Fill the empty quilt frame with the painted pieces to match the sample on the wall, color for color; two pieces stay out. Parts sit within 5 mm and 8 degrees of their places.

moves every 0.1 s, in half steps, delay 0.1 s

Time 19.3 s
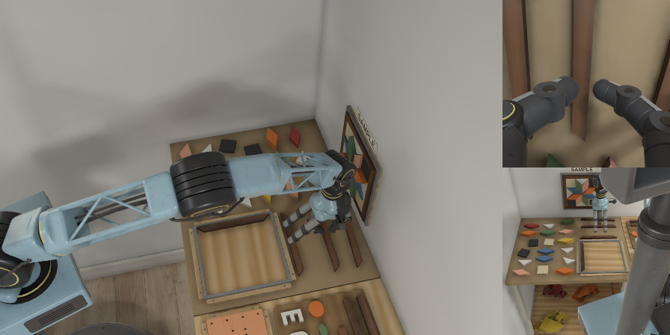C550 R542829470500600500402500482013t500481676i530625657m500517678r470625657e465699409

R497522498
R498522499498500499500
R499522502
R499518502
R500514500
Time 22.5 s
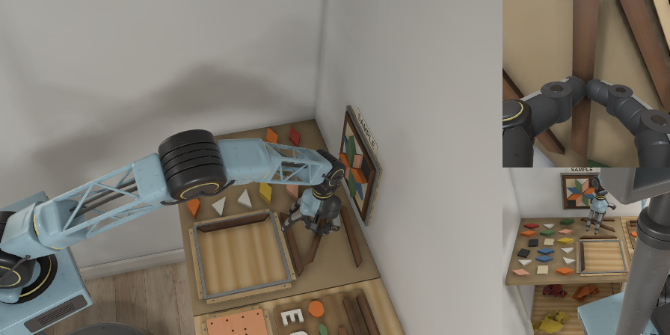C550 R535827469500600500409500541000t500487676i530596675m500509678r470598675e460688414

R472500494499564502500
R472498497499562502500
R472500497500562500500
R472498497500562500500
R472500494500564500500
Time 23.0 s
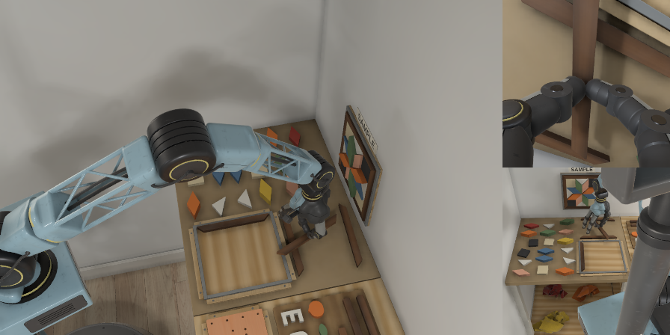C550 R527827468500600500448500585000t500487676i530595676m500509678r470594676e455681421

R472498494499564502500
R472498494497562500500
R471500496498562499500
R472498497500562500500
R474500495500564500500
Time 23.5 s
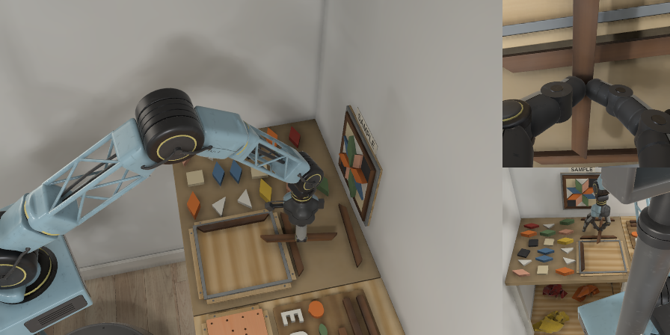C550 R520827467500600500504500600000t500487676i530595676m500509678r470594676e449675428

R474500495500564500500
R472498497499562502500
R471498496499562502500
R474500495498564499500
R471500496498564499500
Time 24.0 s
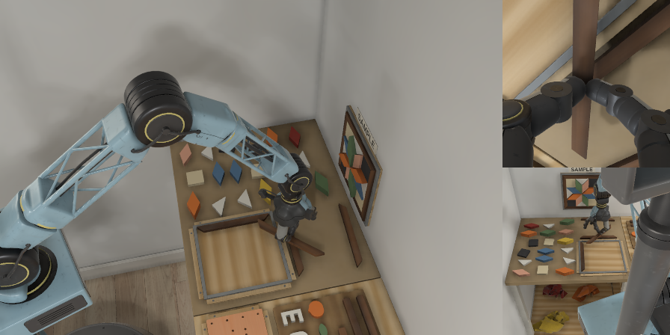C550 R513827465499600500559500581000t500487676i530595676m500509678r470594676e443670435

R471498496500562500500
R474500495500560500500
R476500495499558502500
R483500500499546502500
R487504501500532500500
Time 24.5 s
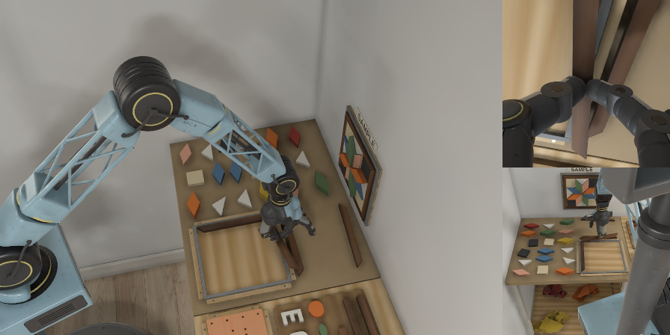C550 R506827464500600500594500535000t500487676i530595676m500509678r470594676e437667443

R494514498500516500500
R497520500500506500500
R500516500
hold
hold
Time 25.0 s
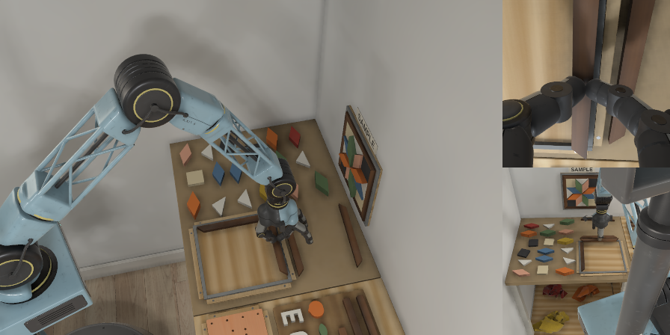C550 R504831464499600500598501520000t500487676i530595676m500509678r470594676e437668446

hold
hold
R500502500
R503502500
R503502500
hold
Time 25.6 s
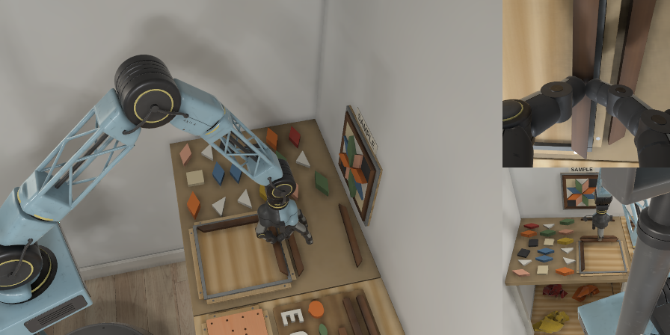C550 R504831464499600500598501520000t500487676i530595676m500509678r470594676e438668446

R500504500
R500506500
R500508500
R500506500
R496504499
